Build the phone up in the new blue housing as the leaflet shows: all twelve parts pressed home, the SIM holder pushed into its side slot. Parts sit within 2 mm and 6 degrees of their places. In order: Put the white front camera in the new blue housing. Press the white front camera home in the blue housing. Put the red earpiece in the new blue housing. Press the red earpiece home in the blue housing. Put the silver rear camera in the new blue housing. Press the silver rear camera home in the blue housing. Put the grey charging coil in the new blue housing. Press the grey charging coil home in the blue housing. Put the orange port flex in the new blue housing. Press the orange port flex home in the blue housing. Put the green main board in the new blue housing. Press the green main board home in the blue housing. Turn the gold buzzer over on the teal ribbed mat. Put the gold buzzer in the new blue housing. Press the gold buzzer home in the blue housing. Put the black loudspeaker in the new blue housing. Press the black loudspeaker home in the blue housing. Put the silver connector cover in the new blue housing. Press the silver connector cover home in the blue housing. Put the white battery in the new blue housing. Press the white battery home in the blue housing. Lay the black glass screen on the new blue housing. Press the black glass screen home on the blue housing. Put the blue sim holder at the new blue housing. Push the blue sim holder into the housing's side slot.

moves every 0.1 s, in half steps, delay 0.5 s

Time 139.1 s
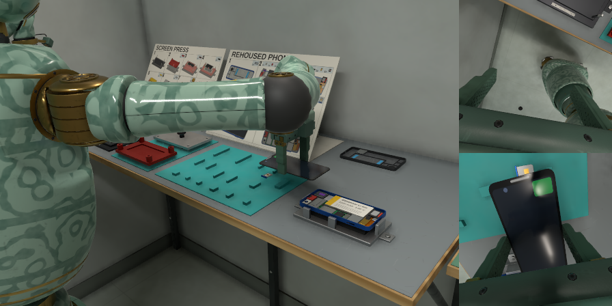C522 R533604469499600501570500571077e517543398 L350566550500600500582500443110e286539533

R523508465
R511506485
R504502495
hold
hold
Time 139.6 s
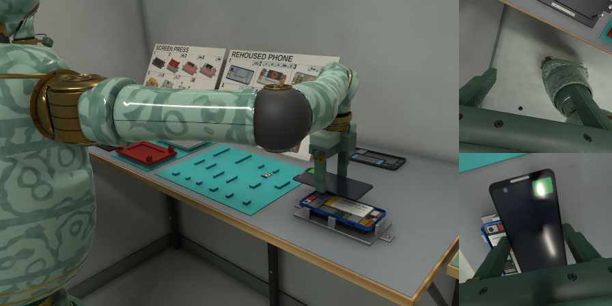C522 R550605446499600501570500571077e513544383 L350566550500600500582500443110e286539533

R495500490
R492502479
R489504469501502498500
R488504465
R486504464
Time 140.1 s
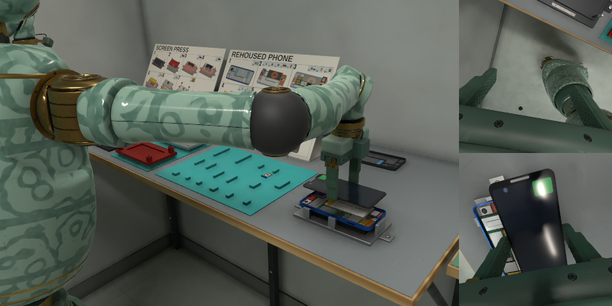C522 R553606441499600501570500571077e513544381 L350566550500600500582500443110e286539533

R487504467
R493508477
R497508489
R497506495
R499502497498500499506
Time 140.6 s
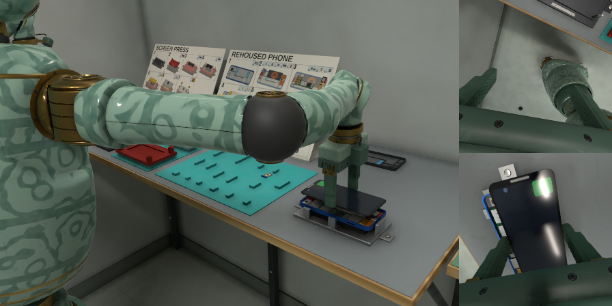C522 R551607435500600501571499570077e510544376 L350566550500600500582500443110e286539533

hold
hold
hold
R500498500
R500492500
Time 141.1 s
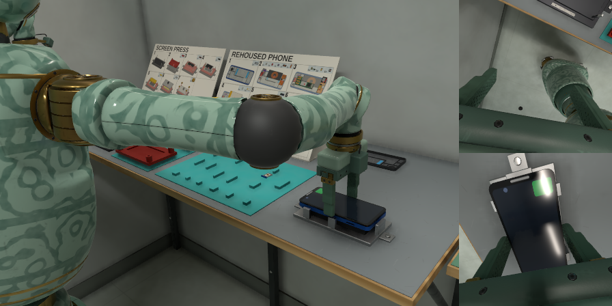C522 R550609430500600500571499571082e508544371 L350566550500600500582500443110e286539533

R500488500
R498490499
hold
hold
R501500498499498502460
R501500498499498502460
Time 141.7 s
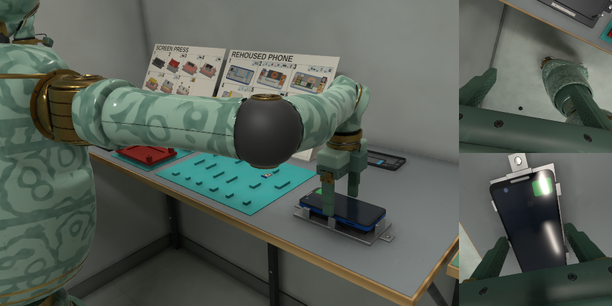C522 R550608430500600500571500570083e508544371 L350566550500600500582500443110e286539533

R500498500500500500460
R500498500500502500483
hold
hold
hold
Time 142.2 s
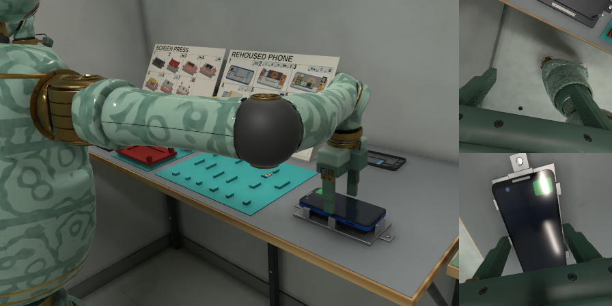C522 R550607430500600500570500571063e508544371 L350566550500600500582500443110e286539533

hold
R498502499
R498506499
R500510500
R500514500
R501518498
R501524498
hold
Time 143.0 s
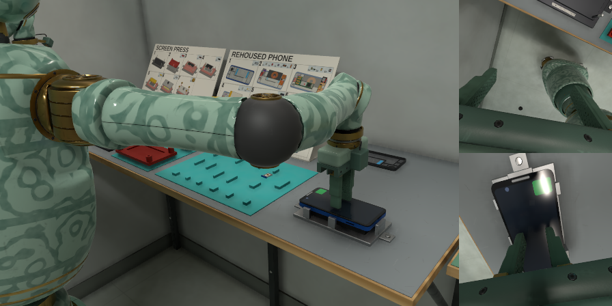C522 R550607430500600500571500571030e508544372 L350566550500600500582500443110e286539533

hold
hold
R498504499
R497488503500502500500
R488478517500514500500
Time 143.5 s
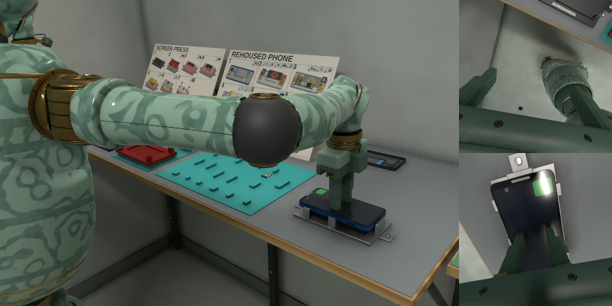C522 R550608430500600500571500571030e508544372 L350566550501600500582500443110e286539533

R475472534500530500500
R463484553500546500500
R456494568500558500500e517496534
R452500575498564499500e519492546
R449498576498566499500
R450498574500566500500
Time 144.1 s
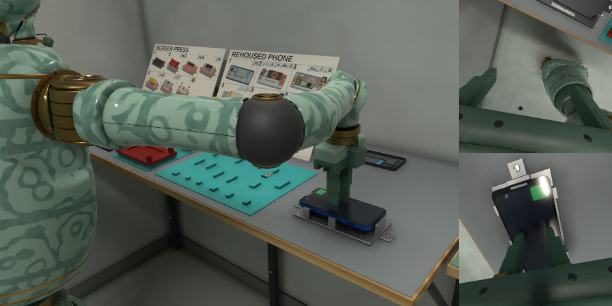C522 R548605433500600500576500565030e509544372 L350566550500600500582500443110e286539533

R450500574499566502500
R449500576499566502500
R449500576500566500500
R449500576500566500500
R450500574500566500500
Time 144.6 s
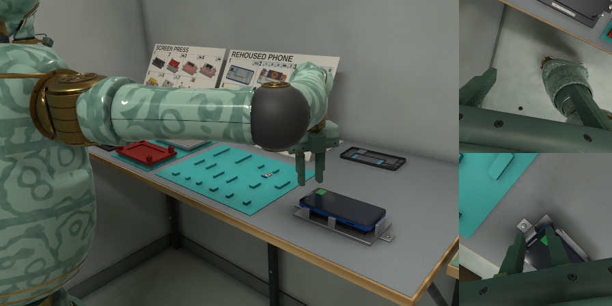C522 R536604451500600498599500517030e513543382 L350566550500600500582500443110e286539533

R454500567500564500500
R461502557500560500500
R469516547500544500500
R474530536502526501500
R485536521502512501500
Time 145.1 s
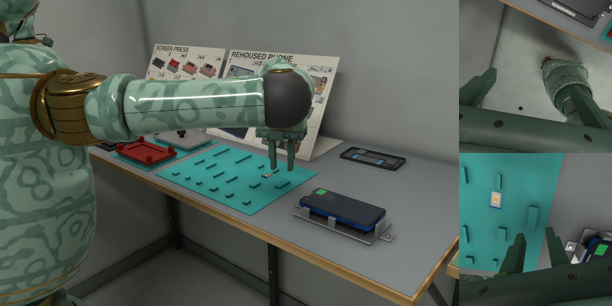C522 R523604472499600497591500458030e517542399 L350566550500600501582500443110e286539533

R493530508
R499518502
hold
hold
hold
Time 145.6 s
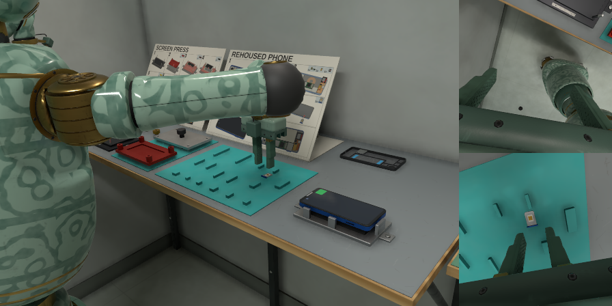C522 R514609485498600497567499426030e517541414 L350566550500600500582500443110e286539533

hold
R499508497500500500497
R497516497
R497520497
R499516497
R501510498
hold
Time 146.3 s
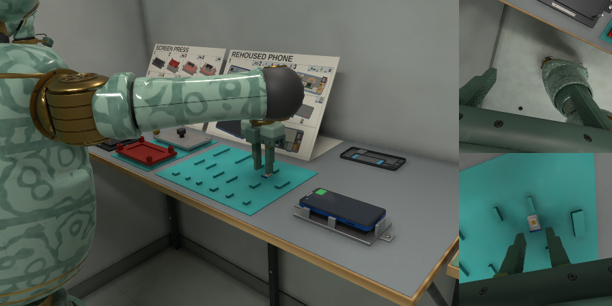C522 R514612486498600498567500425030e517543416 L350566550500600500582500443110e286539533

hold
R498498499500500500496
hold
hold
hold
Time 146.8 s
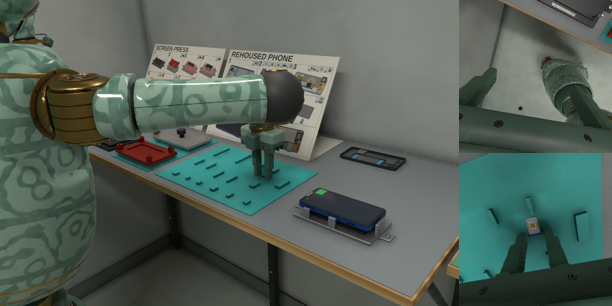C522 R514616485498600498567499425027e517545416 L350566550500600500582500443110e286539533

R500500500500500500497
hold
hold
R501498498500500500496
hold
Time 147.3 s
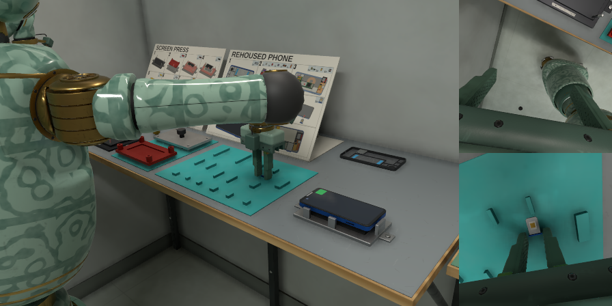C522 R514616485498600498567499425023e517545416 L350566550500600500582500443110e286539533

R500498500500500500491
hold
hold
hold
R499482497
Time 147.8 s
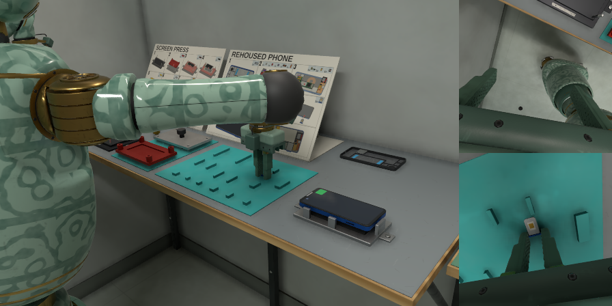C522 R514616485498600498567499425019e517545416 L350566550500600500582500443110e286539533

R501466496
R506452487
R509452471
R522466444502500501500
R534488418
R538500403501500503500
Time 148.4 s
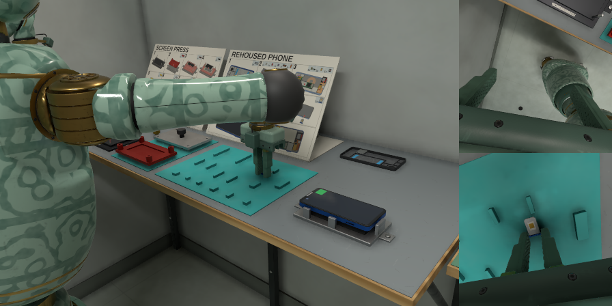C522 R514613485498600498567499425018e517543415 L350566550500600500582500443110e286539533

R540500399501500503500
R540500399
R542500398502500501500
R542500400
R540500399
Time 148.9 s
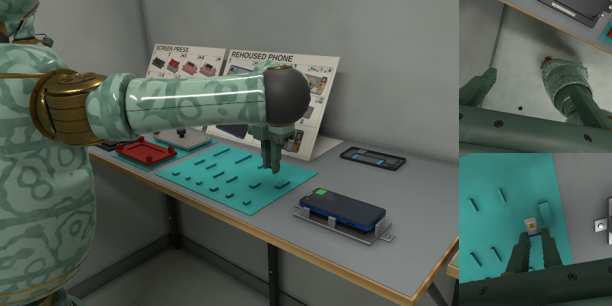C522 R521606469498600500567501425018e516542397 L350566550500600500582500443110e286539533

R540500399500502500500
R540500399502502501500
R542500400
R541502402502500501500e463508444
R536506411e470512455
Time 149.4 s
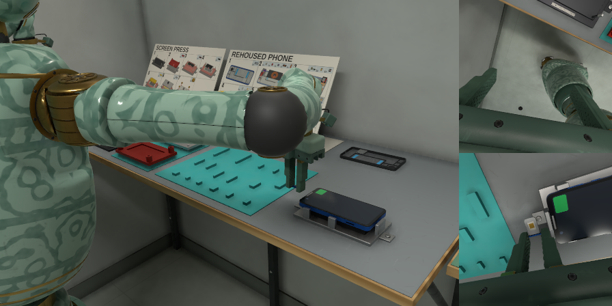C522 R530606445497600502567503425018e511543377 L350566550500600500582500443110e286539533

R530510423
R520516450
R510520476
R504514493
hold
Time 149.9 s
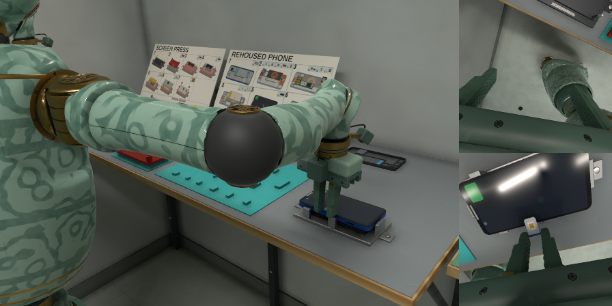C522 R540607419496600504566505425018e501544360 L350566550500600500582500443110e286539533

hold
hold
hold
hold
R499498502
